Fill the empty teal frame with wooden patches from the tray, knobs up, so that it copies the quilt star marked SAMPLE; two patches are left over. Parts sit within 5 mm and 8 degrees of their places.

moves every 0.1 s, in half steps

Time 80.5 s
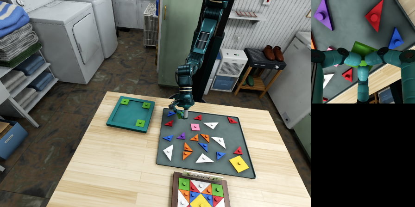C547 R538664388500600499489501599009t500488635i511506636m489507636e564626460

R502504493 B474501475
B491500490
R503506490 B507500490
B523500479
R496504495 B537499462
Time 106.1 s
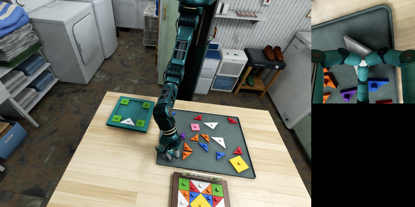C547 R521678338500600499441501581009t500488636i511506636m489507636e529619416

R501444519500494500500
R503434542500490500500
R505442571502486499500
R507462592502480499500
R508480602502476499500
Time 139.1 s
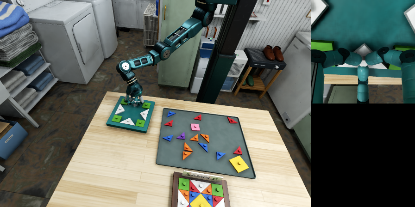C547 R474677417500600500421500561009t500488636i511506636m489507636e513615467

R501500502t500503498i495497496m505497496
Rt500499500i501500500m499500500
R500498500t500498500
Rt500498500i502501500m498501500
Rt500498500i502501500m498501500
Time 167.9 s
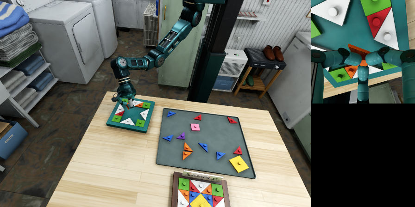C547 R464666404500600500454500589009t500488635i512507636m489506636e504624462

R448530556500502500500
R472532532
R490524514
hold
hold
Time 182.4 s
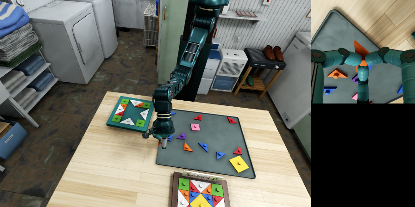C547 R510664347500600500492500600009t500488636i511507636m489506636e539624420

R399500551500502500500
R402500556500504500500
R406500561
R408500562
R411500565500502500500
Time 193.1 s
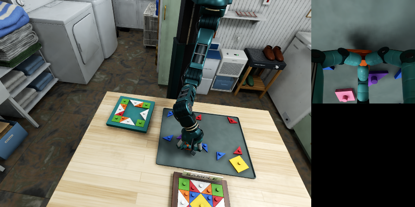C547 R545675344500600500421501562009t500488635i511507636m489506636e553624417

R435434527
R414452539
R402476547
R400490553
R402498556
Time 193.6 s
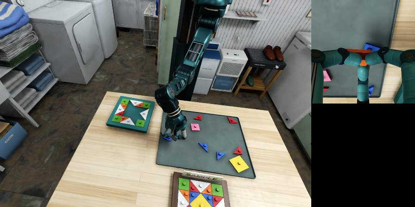C547 R526665352501600499421501562009t500488635i511507636m489506636e542622421

R406500561
R409500564
R410500568
R412502574
R416504577
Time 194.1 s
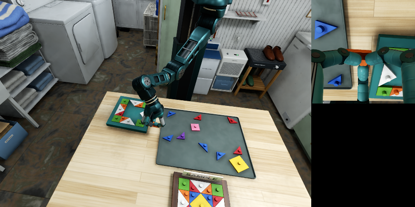C547 R500665371501600499421501562009t500488635i511506636m489506636e529622430

R422510576
R430516576
R445526564
R464532541
R484528519
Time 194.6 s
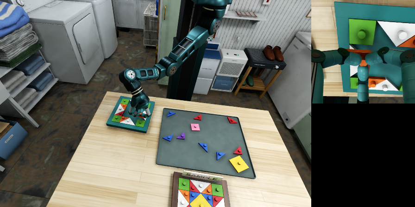C547 R484670388501600499421501562009t500488635i511506636m489506636e521623439

R496514506
hold
R500498500
hold
hold
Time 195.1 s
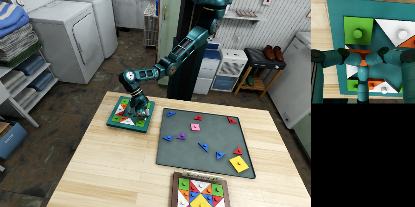C547 R484671388501600500421501562009t500488635i511506636m489506636e521623440

R500506500
R500514500501498502500
R500518500
R500516500
R500512500
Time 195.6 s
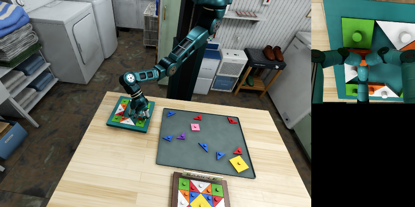C547 R483675388500600500421500561009t500488635i511506636m489506636e521624440

R500512500
R502510499
R501508497
R503506497
R501504497
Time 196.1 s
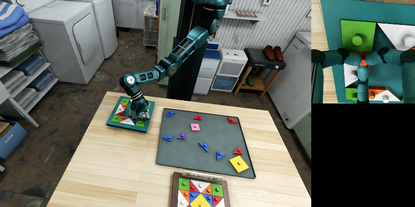C547 R484677388500600500421500561009t500488635i511507636m489506636e521624440

R502504499
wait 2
R502502499t500506496i491494493m509494493
R502500499t500500501i499500500m501500500
Rt500499500i501500500m499500500
R500498500t500498500i502501500m498501500
Rt500497500i502501500
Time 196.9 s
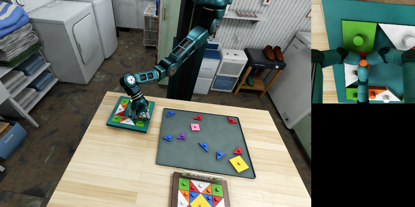C547 R484677388500600500421500561013t500486636i513507636m487507636e521624440

Rt500497500i502501500m498501500
Rt500495500i504502500m495503500
Ri504502500
hold
hold
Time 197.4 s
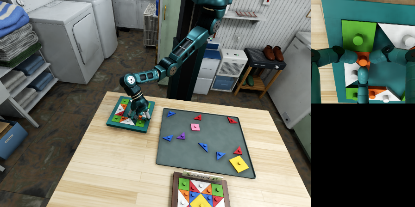C547 R484677388500600500421500561023t500481636i517510636m483510636e521624440

R502480499t500499501
R504458494500504500500
R515446471500514500500
R528448444500526500500
R539462428500534500500
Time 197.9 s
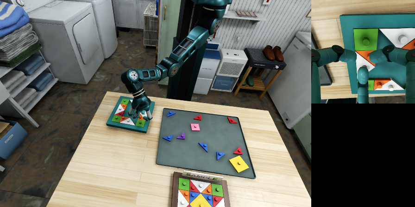C547 R487666380500600500429500570024t500480637i517510636m482510636e523623437

R541478427500536500500
R542492431500538500500
R541496433500538500500
R544500436498538501500
R543500439498536501500
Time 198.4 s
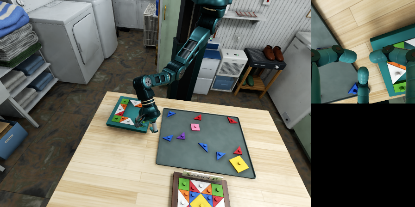C547 R498664363500600500456500590024t500480637i517510636m482510636e530622429

R545502443498536501500
R545500444500538500500
R547500450500538500500
R546498453498538501500
R548500456498536501500
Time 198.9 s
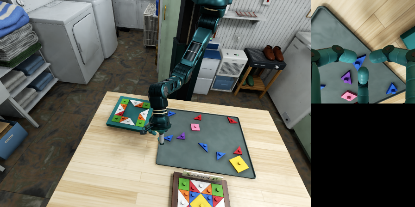C547 R510664350500600500488500599024t500480637i517510636m482510636e540623422

R549500460498536501500
R549500466500536500500
R547500472500534500500
R536498478500526500500
R525500486501518502500
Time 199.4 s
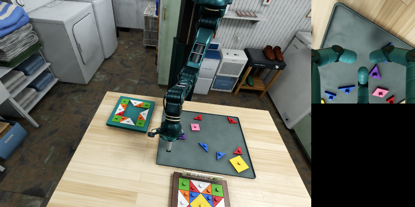C547 R521664342501600500516500599024t500480637i517510636m482510636e549624418

R512498493499510503500
hold
R498500501500500500500
hold
hold
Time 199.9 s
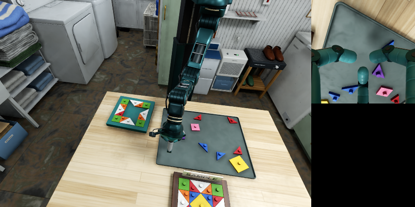C547 R522664342500600500518500598024t500480637i517510636m482510636e550624418

B499500501
B492500508
B482500518
B476500524
B482500518
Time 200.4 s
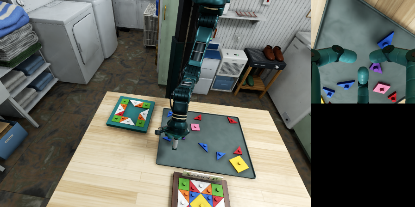C547 R528664346500600500514500599024t500480637i517510636m482510636e552624423

B493500512
B501500516
R504510488 B504500531
B504500547
R505496502 B505500560
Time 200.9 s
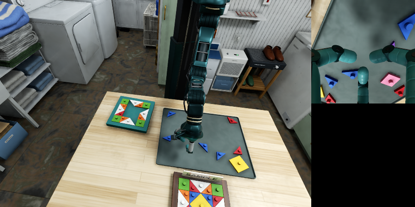C547 R546665341500600500503500600024t500480637i517510636m482510636e560624422

B505500569
R503498501 B506500575
B505500576
R502502499 B505500573
B505500566
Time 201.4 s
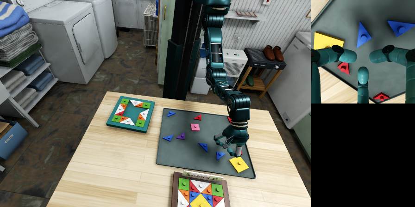C547 R588665338500600500480500598024t500480637i517510636m482510636e585624419

B505500556
R498500501 B503500543
B502500527
R495500498
R493498498
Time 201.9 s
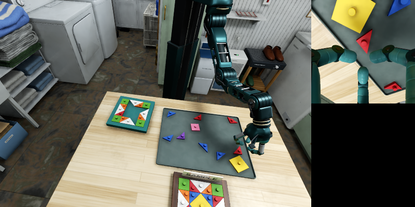C547 R612664340500600500467500594024t500480637i517510636m482510636e598624420

hold
hold
hold
hold
R502520499
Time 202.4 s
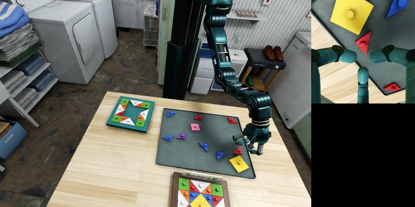C547 R611664340500600500467500594024t500480637i517510636m482510636e597624420

R503538501
R503554501
R503554501
R500544500
R500530500
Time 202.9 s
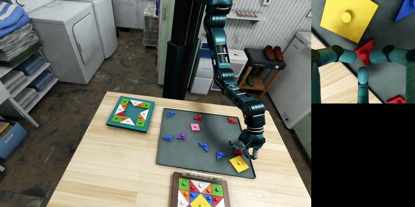C547 R611676340500600500467500594024t500480637i517510636m482510636e597626421

R500520500
R501516502
R500512500
R500510500
R500506500
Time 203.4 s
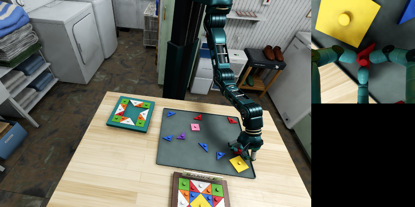C547 R611680340500600500467500594024t500480637i517510636m482510636e597627422

hold
hold
Rt500505500i496498500m504498500
hold
Rt500505500i496498500m504498500
Rt500504500i496498500m504498500
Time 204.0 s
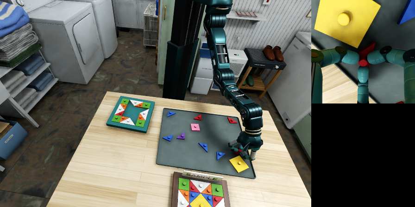C547 R611680340500600500467500594016t500484637i514508636m486508636e597627422

Rt500504500i496498500m504498500
Rt500504500i496498500m504498500
Rt500502498i497498498m503498498
Rt500507494i490494492m510494492
Rt500511490i484491485m516491485
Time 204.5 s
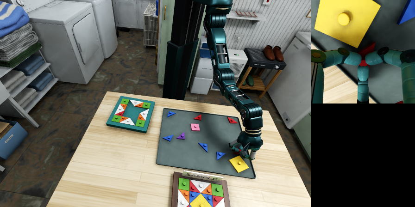C547 R611680340500600500467500594009t500488636i511507636m488507636e597627422

Rt500513490i482490484m517490484
Rm517490485
Rt500512491
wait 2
R500482500
R498462501500498500500
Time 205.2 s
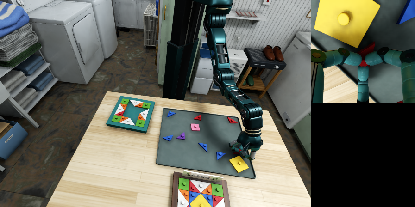C547 R611679340500600500467500594009t500488636i511506636m489507636e597627422

R487438500500490500500
R474426505500480500500
R462438508500470500500
R456464512500464500500
R453486516500462500500
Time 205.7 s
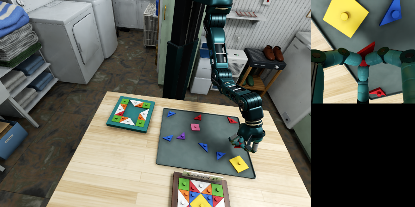C547 R604665341500600499449501586009t500488636i511506636m489507636e592625421

R452494520502460499500
R451498523502460499500
R450500525500462500500
R449502530500462500500
R450500532503462501500
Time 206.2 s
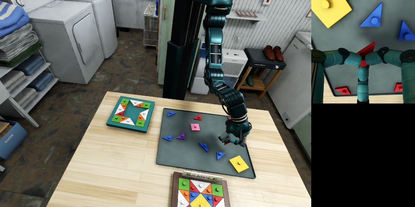C547 R592664348500600499423501564009t500488636i511506636m489507636e583628422

R448500532503462501500
R447498535502462499500
R448500537502464499500
R451500535502466499500
R462500529500472500500
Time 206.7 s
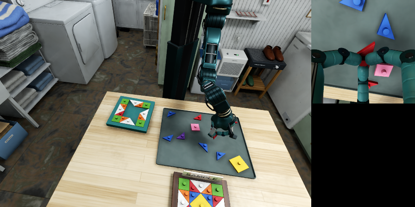C547 R579664356500600499406500535009t500488636i511506636m489507636e575629424

R474500523500482500500
R487500511503492501500
R495500504503498501500
hold
hold
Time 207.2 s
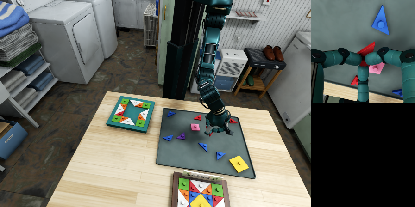C547 R575664359500600500404500527009t500488636i511506636m489507636e572629425

B500500501
B500500508
B500500522
R503500501 B500500538
R504500500 B500500552
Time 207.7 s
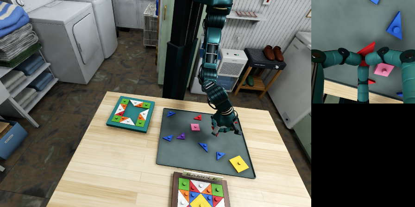C547 R586664360500600500402500520009t500488636i511506636m489507636e577629425

R504500500500498500500 B500500564
R504500500 B501500572
B501500576
B500500576
B500500573
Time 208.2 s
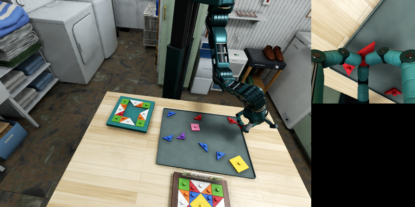C547 R624664367500600500400500494009t500488636i511506636m489507636e598629427

B500500566
B501500556
B500500544
R497500499 B500500528
B499500512
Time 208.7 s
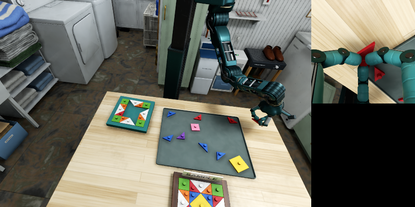C547 R646664377500600500402500478009t500488636i511506636m489507636e612629433

R495500498 B493500507
B481500513
B466499524
R495494504 B452499533
B443498539
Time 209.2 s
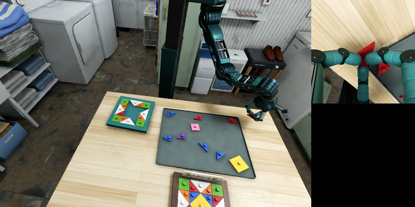C547 R641665387500600500404500471009t500488636i511506636m489507636e605629439

R497496503 B437498543
B436497546
B437498544
B443498540
B453499533
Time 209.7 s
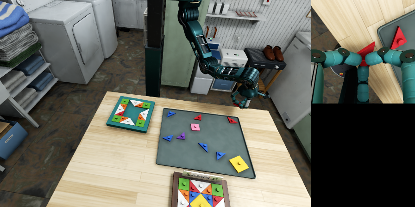C547 R629664408500600500410500456009t500488636i511506636m489507636e585629454

B465499526
R504502499 B480500514
R503504497
Rt500511492i482490484m518490484
hold
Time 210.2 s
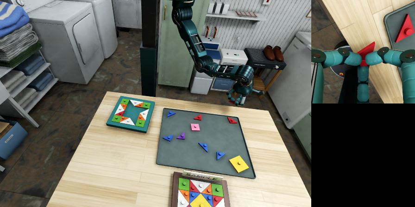C547 R625665412500600500412500453009t500488636i511506636m489507636e579629458

hold
hold
hold
hold
hold
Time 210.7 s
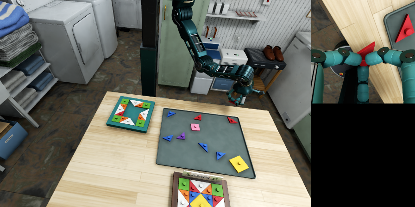C547 R625664412500600500412500453009t500488636i511506636m489507636e579629458

R482500498500490500500
R463500493497482499500
R455502466485480499500
R458504439473482497500
R457502426466484500500
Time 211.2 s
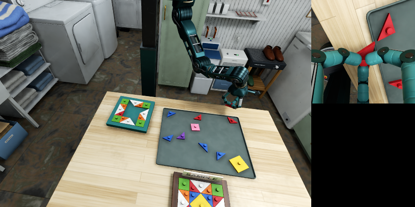C547 R616665403502599487419494442009t500488636i511506636m489507636e575630456

R455500427464484501500
R452498430465480503500
R447496434468480506500
R444496438469478508500
R446494441469478509500
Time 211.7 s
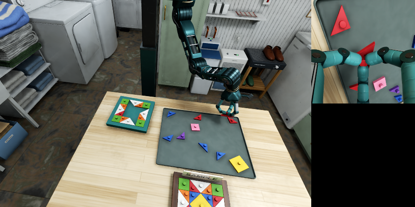C547 R603664385503591460431473433009t500488636i511506636m489507636e569631454

R445492444470478511500
R443490446470476511500
R440490450471476513500
R440490454473476514500
R441488458477474517500
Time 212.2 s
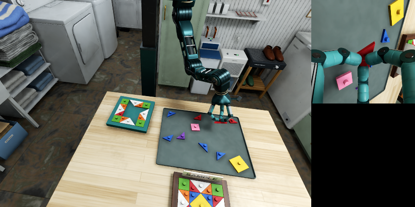C547 R588661372504579439450449430009t500488636i511506636m489507636e562632453

R441488462477474519500
R440488467477474519500
R439490469480474520500
R439490474482472522500
R440492478485472523500
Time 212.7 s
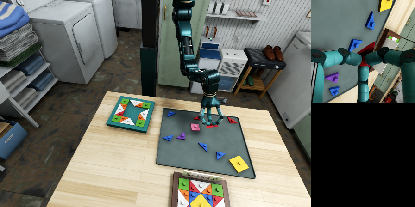C547 R573658363508568427478430432009t500488636i511506636m489507636e556633453

R438494483486472525500
R437494487488472524500
R437494492490472525500
R438496494493472526500
R437498498495472527500
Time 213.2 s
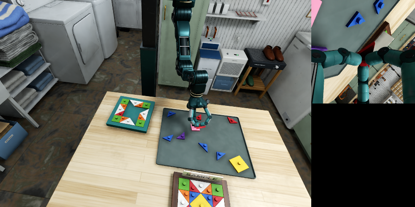C547 R557657360513564424512423437009t500488636i511506636m489507636e549634453

R437500502497472527500
R434502508499474526500
R436504511502474527500
R435506516504472528500
R432508519506472528500
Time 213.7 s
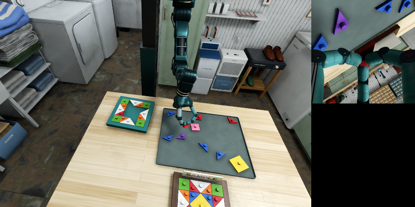C547 R542658363515567428541429443009t500488636i511506636m489507636e542635454

R434510523510474526500
R433510527512474525500
R433508532514474525500
R432510536514474527500
R431510539516476526500
